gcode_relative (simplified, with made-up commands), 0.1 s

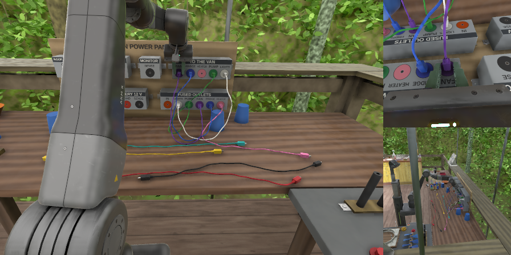R 753 -161 260, 54 -2 -84, 3 100 0, 24. Base. Camera -136 -151 443, 89 -7 -46, -7 -100 2

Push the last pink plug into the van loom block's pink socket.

G91 G1 X-9.7 Y-4.6 Z6.8 A0.0 B0.0 C-1.2 S24.5
